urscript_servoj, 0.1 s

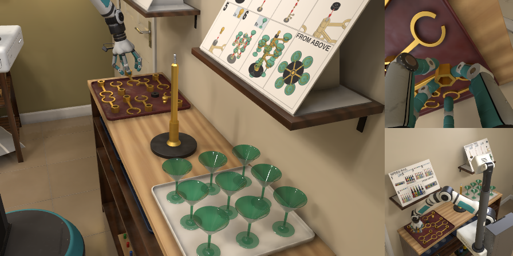R joints -41 58 81 -22 36 50, 588 381 940, 23 -9 -97, 97 15 22, 69, tips 0 -39 146, 19 -8 148, 26 36 146, -27 36 146, -22 -8 149. Torso joints 845. Base. Camera 468 -1360 1587, 22 85 -49, 97 -23 4
servoj([-0.7069, 1.0157, 1.4081, -0.3760, 0.6283, 0.8662])
rq_move(143)
set_thumb([0.000, -0.039, 0.146])
set_index([0.019, -0.008, 0.148])
set_middle([0.026, 0.036, 0.146])
set_ring([-0.027, 0.036, 0.146])
set_little([-0.022, -0.008, 0.149])
set_torso([0.845])
set_base([0.000, 0.000, 0.0000])

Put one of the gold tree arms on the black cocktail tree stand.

servoj([-0.6602, 0.9206, 1.5343, -0.4015, 0.6150, 0.9300])
set_index([0.002, -0.007, 0.139])
set_middle([0.026, 0.036, 0.147])
set_ring([-0.026, 0.036, 0.147])
set_little([-0.003, -0.006, 0.140])
set_base([0.000, 0.000, 0.0002])
